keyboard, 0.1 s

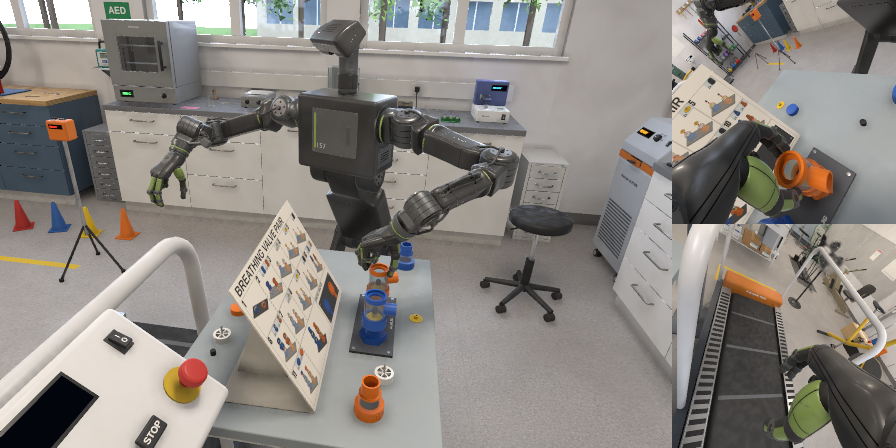R -488 511 1239, 2 100 -3, -62 -1 -78, 64, tips 15 7 124, 24 86 126, 6 86 125, -10 41 66, -22 39 59. L 122 563 943, 1 100 1, 82 0 -58, 49, tips 15 -15 124, 24 -79 125, 6 -79 125, -10 -40 66, -21 -39 60. Base. Camera 692, 1 43 90, 100 -3 0

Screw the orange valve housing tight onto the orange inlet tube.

R> x1
